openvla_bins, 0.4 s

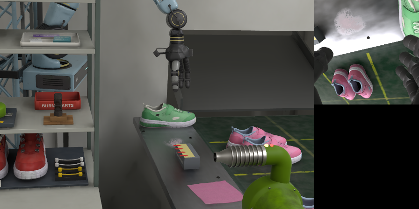R 90 -84 2233, 3 99 13, 20 -14 97, 114, tips 0 -70 176, 30 68 178, 0 68 178, -30 68 178. Base. Camera 802, 4 -95 -30

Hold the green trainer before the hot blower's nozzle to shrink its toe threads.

113 121 178 152 78 114 192 128 128 128 128 128 128 128 128 128 128 128 128 128 128 128
